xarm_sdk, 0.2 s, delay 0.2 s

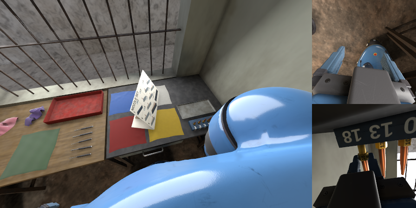R 237 -751 917, 91 -38 -15, 39 92 -1, 25. L 180 550 883, 0 0 -100, 71 -71 0, 94. Base. Head -25 54. Camera 97 -31 1661, 53 -24 -81, -41 -91 0
right.set_servo_cartesian([237.4, -751.1, 916.6, -178.0, 81.1, 159.2])
right.set_gripper_position(222)
left.set_servo_cartesian([179.6, 549.8, 882.8, -179.9, 0.2, 45.0])
left.set_gripper_position(850)
base.move(0.0, 0.0, 0.0)
head.move(-24.5, 54.3)

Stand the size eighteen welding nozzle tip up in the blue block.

right.set_servo_cartesian([237.9, -750.4, 911.5, -177.8, 81.2, 159.4])
right.set_gripper_position(3)
left.set_servo_cartesian([179.5, 550.0, 882.7, -179.9, 0.2, 45.0])
base.move(0.0, 0.1, 0.0)
